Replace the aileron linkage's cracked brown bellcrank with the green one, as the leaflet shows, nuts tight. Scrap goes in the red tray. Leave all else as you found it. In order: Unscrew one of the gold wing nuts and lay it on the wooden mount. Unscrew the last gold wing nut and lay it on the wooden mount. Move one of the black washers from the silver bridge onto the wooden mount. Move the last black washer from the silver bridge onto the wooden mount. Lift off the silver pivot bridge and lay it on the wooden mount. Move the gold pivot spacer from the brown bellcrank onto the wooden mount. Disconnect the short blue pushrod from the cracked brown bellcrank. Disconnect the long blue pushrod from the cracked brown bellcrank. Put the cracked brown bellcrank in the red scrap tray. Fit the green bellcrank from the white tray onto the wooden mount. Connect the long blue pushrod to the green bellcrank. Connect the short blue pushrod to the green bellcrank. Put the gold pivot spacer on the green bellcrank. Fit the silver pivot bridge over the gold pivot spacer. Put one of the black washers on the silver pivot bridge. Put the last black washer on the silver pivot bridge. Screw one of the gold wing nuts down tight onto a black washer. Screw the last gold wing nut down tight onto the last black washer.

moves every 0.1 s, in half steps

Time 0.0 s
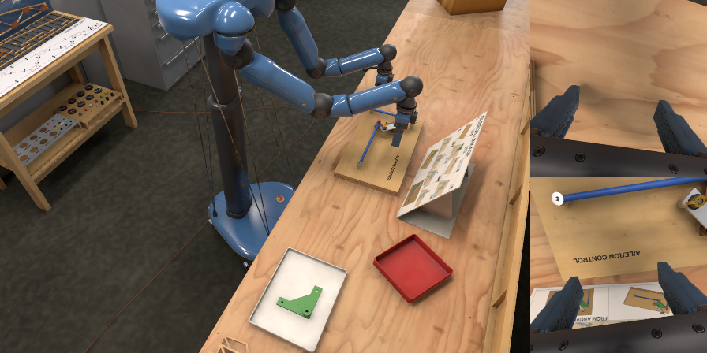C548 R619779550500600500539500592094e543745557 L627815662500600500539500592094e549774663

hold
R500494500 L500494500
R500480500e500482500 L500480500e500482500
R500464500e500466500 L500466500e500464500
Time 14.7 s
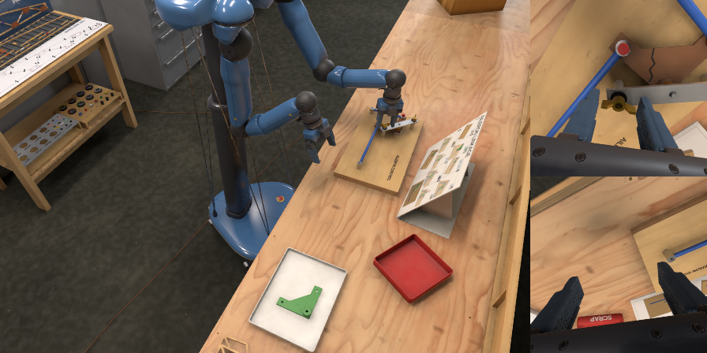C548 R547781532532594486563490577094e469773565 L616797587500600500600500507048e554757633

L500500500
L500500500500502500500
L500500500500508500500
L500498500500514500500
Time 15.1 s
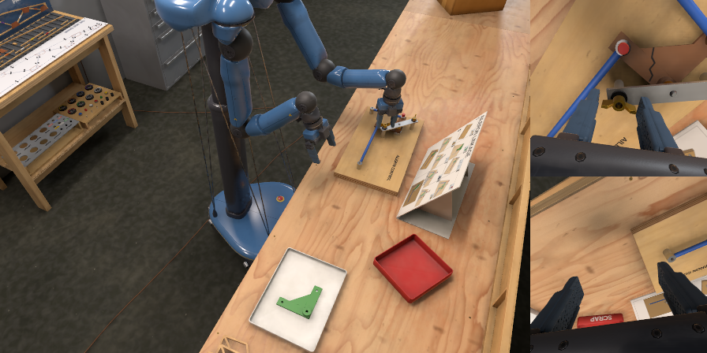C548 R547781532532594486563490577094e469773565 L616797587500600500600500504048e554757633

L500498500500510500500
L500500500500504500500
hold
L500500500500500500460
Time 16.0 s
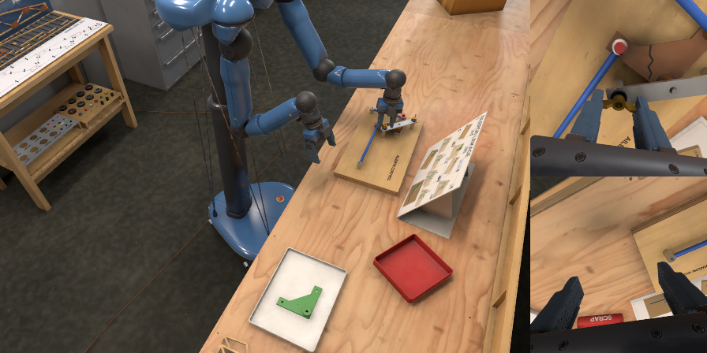C548 R547781532532594486563490577094e469773565 L616797587500600500600500499039e554757633

L499500502500492500490
L500500500500458500500
L500500500500422500500
L499500502500406500500
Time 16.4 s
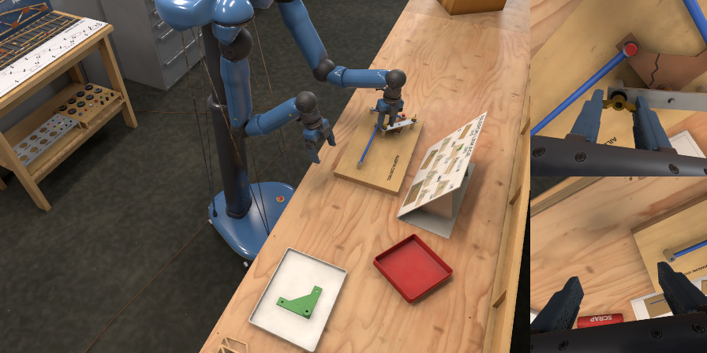C548 R547781532532594486563490577094e469773565 L616797587500600500595500531039e554757633

L499500502500404500500
L499500502500402500500
L499500502500402500500
L500500500500404500500
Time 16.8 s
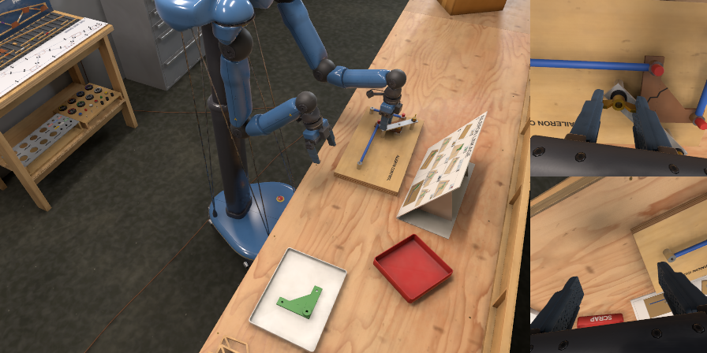C548 R547781532532594486563490577094e469773565 L616797587500600500549500587039e554757633

L498500499500404500500
L500500500500402500500
L500500500500402500500
L500500500500404500500
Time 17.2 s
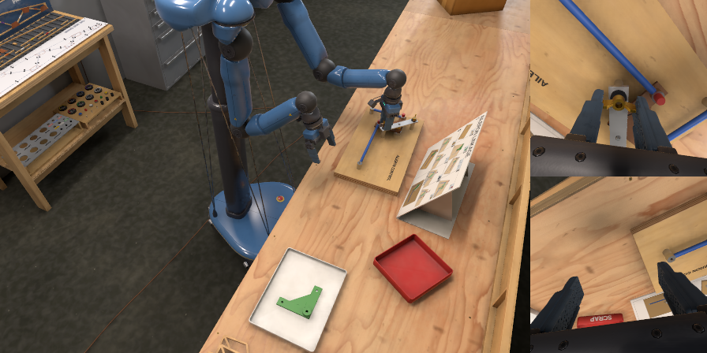C548 R547781532532594486563490577094e469773565 L616797587500600500476500597039e554757633

L500500500500410500500
L500498500500444500500
L500496500
hold
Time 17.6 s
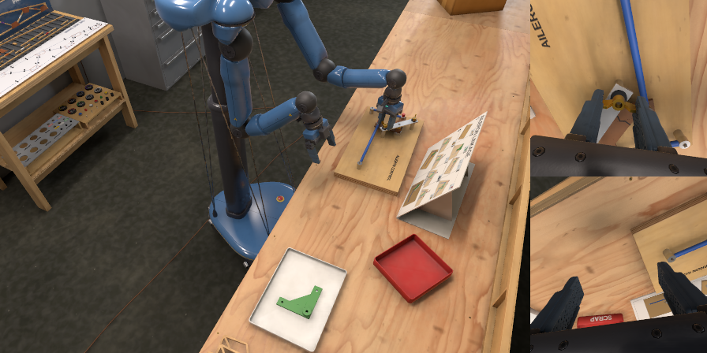C548 R547781532532594486563490577094e469773565 L616797587500600500437500578039e554757633

L500496500500500500500
hold
hold
L498494499
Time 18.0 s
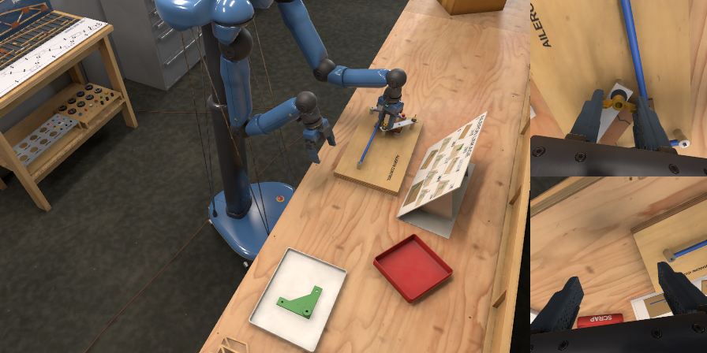C548 R547781532532594486563490577094e469773565 L616796587500600500437500578039e554757633

L497486495500506500500
L485484468500532500500
L473492441500560500500
L467516426500572500500
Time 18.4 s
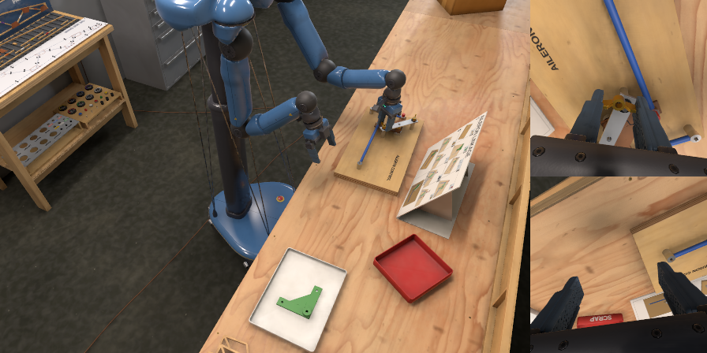C548 R547781532532594486563490577094e469773565 L614794582500600500452500588039e554756629

L465540421500576500500
L465550421498576499500
L468552424498574499500
L471550434498572499500
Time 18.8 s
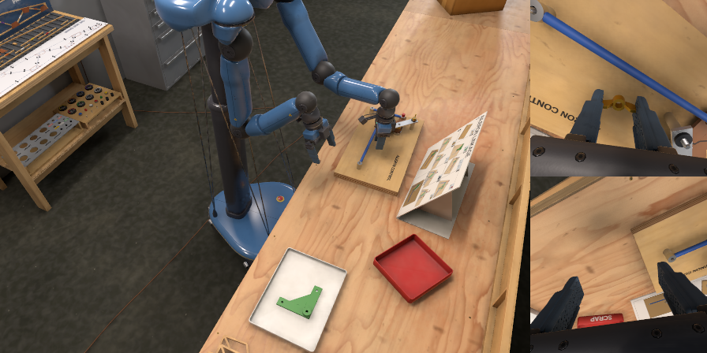C548 R547781531532594486563490577094e469773565 L606803565500600501508499600039e552753621

L476542446498564499500
L485528470498538499500
L495514490498512499500
L500506500
